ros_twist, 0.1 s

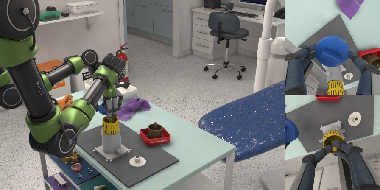R 482 37 1052, 1 2 -100, -21 -98 -2, 0, tips 0 -7 145, 12 8 147, -12 9 146. L 565 187 1000, 0 0 -100, 78 -62 0, 78, tips 0 48 145, 12 -47 146, -12 -48 147. Base. Camera -122 -976 1665, 55 73 -42, 79 -61 -3

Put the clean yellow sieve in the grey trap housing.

right_twist: {linear: {x: 0.001, y: 0.018, z: -0.034}, angular: {x: -0.23, y: 0.07, z: 0.00}}
right_gripper: {position: 0.000}
right_thumb: {thumb_x: 0.000, thumb_y: 0.000, thumb_z: 0.000}
right_index: {index_x: 0.000, index_y: 0.000, index_z: 0.000}
right_middle: {middle_x: 0.000, middle_y: 0.000, middle_z: 0.000}
left_twist: {linear: {x: 0.000, y: 0.000, z: 0.000}, angular: {x: 0.00, y: 0.00, z: 0.00}}
left_gripper: {position: 0.063}
left_thumb: {thumb_x: 0.000, thumb_y: 0.000, thumb_z: 0.000}
left_index: {index_x: 0.000, index_y: 0.000, index_z: 0.000}
left_middle: {middle_x: 0.000, middle_y: 0.000, middle_z: 0.000}
cmd_vel: {linear: {x: 0.000, y: 0.000}, angular: {z: 0.00}}
